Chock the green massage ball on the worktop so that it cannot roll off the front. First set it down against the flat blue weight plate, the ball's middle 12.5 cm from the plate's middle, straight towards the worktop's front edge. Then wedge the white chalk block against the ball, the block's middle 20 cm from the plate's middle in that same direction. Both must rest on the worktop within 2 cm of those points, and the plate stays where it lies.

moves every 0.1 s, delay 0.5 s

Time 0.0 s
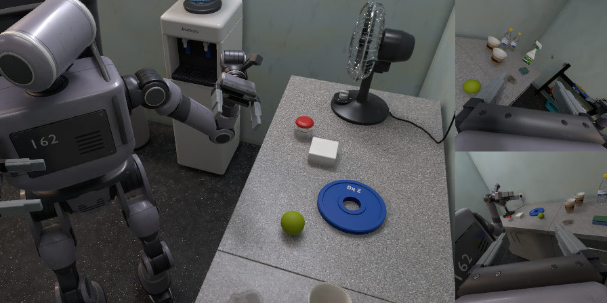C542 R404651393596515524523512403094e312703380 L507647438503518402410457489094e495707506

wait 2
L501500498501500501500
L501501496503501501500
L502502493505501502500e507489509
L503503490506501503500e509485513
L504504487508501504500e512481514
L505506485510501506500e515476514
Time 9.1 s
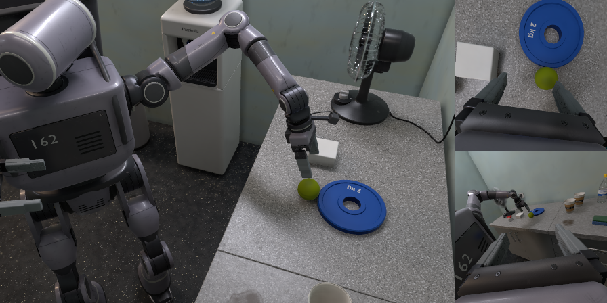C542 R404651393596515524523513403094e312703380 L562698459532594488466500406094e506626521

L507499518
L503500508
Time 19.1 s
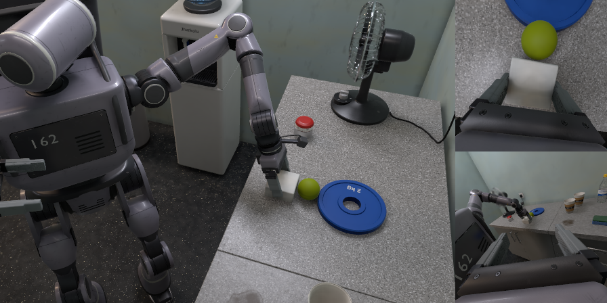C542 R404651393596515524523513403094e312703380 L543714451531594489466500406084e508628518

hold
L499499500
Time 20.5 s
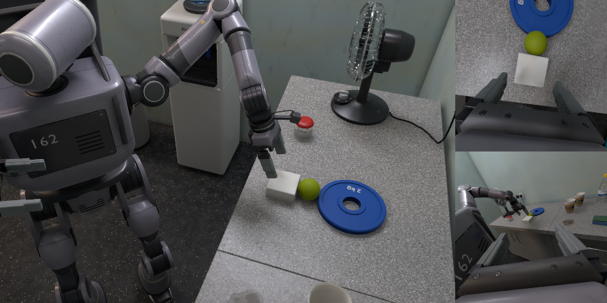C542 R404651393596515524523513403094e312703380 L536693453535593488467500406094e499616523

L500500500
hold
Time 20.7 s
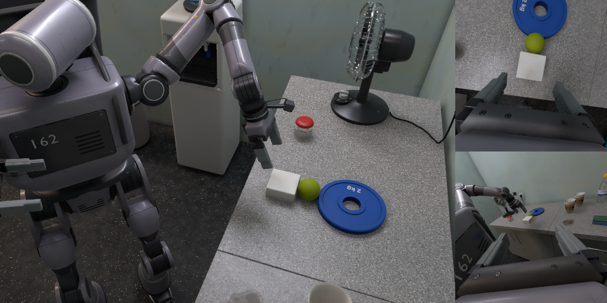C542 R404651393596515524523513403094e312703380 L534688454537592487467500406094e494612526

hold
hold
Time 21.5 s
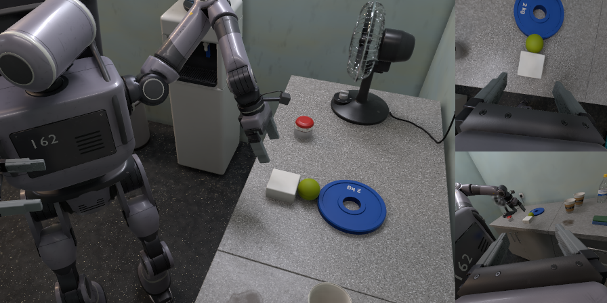C542 R404651393596515524523513403094e312703380 L531683455538591486467499406094e490611528

hold
hold
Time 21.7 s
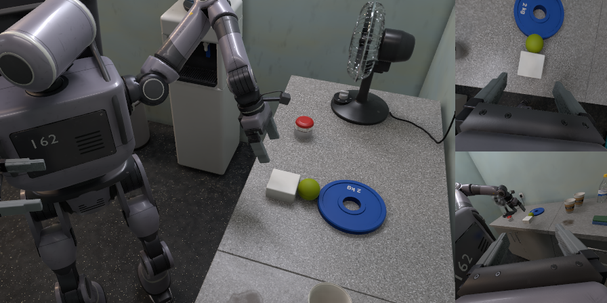C542 R404651393596515524523513403094e312703380 L531683455538591486467499406094e490611528

done
